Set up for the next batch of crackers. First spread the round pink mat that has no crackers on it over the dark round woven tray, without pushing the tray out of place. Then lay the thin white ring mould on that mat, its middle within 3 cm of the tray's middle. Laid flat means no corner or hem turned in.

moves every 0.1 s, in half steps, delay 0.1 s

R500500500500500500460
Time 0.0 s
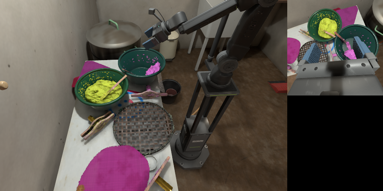C548 R507621452421561510509495599094

R499500496493506501460
R497500493480514501460
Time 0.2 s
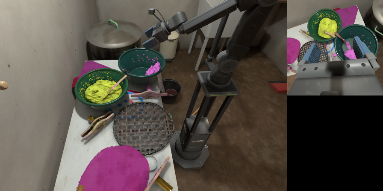C548 R507621452421561510511497599092

R493502482462528500460
R488504469443542500460
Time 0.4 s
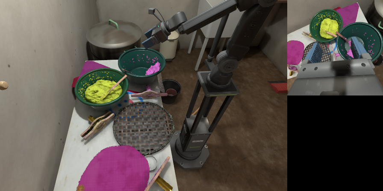C548 R506621450422562510520510597074

R482508455431550497460
R478514444427550495465
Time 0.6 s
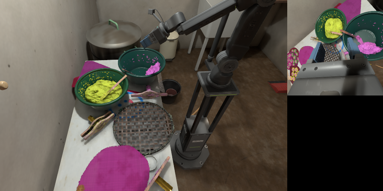C548 R505622446424565508538534586056

R474520433427552489500
R475524428427552487500
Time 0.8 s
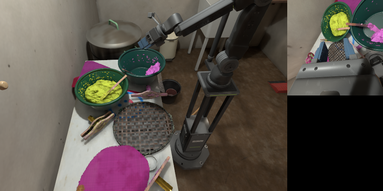C548 R502624439428569504554553565038

R473528425431554484500
R473532425432556480500
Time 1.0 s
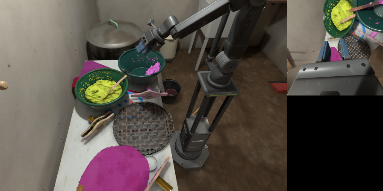C548 R499627431432573499568563538030

R473536425434558479500
R473538425436560475500
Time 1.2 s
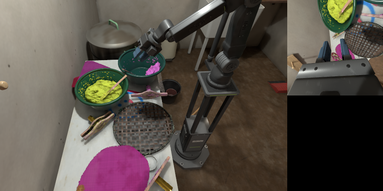C548 R496630423437578494578563506030

R473542425439564472500
R473546425441566471500
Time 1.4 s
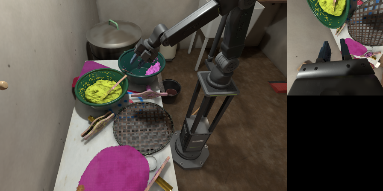C548 R493635414444582490581552474030

R474550426444568468500
R474550426447568466500
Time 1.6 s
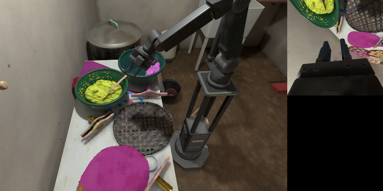C548 R490640406451586486576534444030

R473552425448570465500
R473556425453572464500
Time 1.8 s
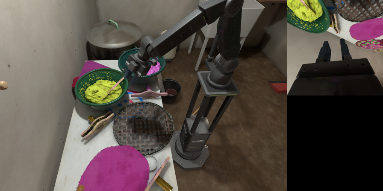C548 R487646398458589481561512422030

R474560426456572461500
R475562425456572458500
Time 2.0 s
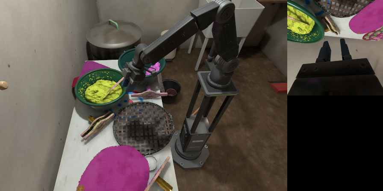C548 R484652390465591476538491408030

R475564425458574457500
R473566425459574456500
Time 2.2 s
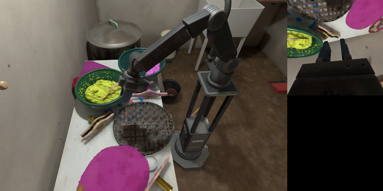C548 R481659382473592471509472404030

R473568425461574455500
R473570425464572452500
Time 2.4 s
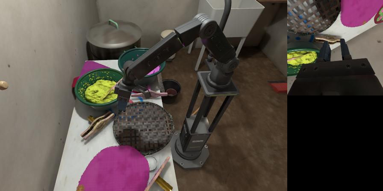C548 R478667374479591464477460411030

R473574425465570451500
R471576426467570450500
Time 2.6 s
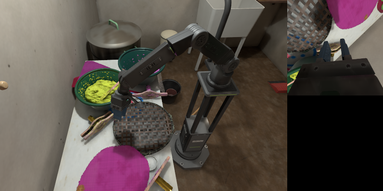C548 R476675365486589457448456427030

R472574427469568448500
R473572432469568448500
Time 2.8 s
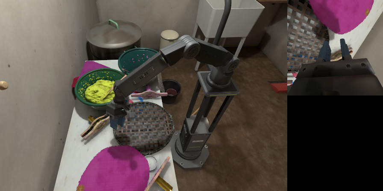C548 R473683357491586450424462448030

R478564441469566445500
R481550451470562444500
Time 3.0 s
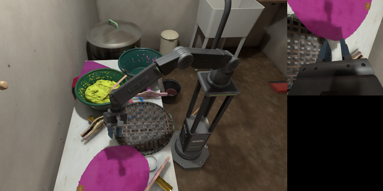C548 R470690351495581442407475473030

R485534466475550453500
R491522479482536465500
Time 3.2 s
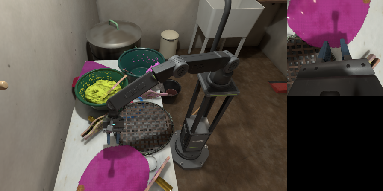C548 R469694346498576435401491494030

R494512489489520480500
R496504498495508494500
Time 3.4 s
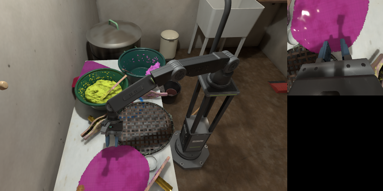C548 R468696345498573432400500502030

hold
R498498501
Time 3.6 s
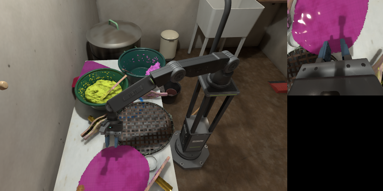C548 R468696345498573432400500503030

hold
R499510496503500500500
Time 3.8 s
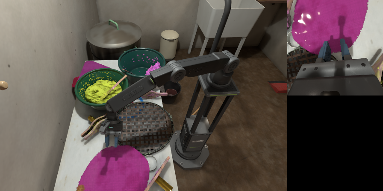C548 R468696345498573432400500503030

R495526491
R496540488504500499500
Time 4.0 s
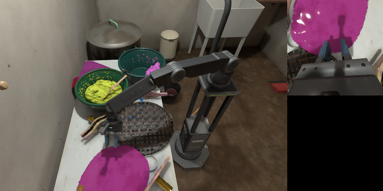C548 R468698344498574433400500503030

R497548490
R498546491503500500500
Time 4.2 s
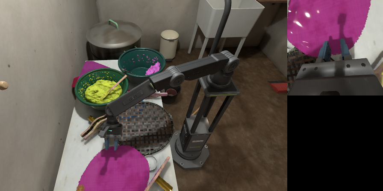C548 R467703343498575434400500503030

R499540496
R499526498
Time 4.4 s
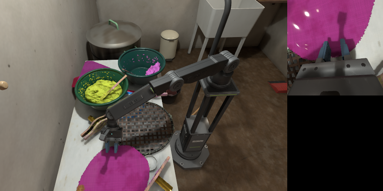C548 R467707342498575434400500503030

hold
R500506500
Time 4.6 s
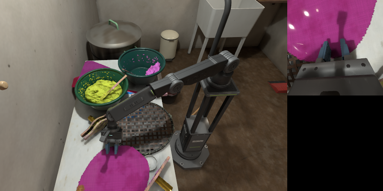C548 R467708342498575434400500503030

R500504500500500500470
hold
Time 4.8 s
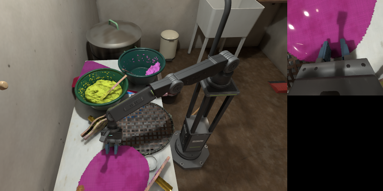C548 R467708342498575434400500503030

hold
hold
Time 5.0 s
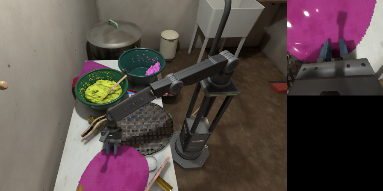C548 R467708342498575434400500503016

hold
hold
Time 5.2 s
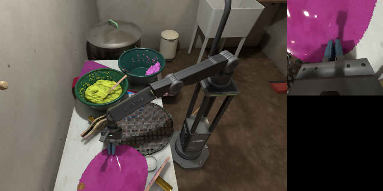C548 R467708342498575434400500503002

hold
hold
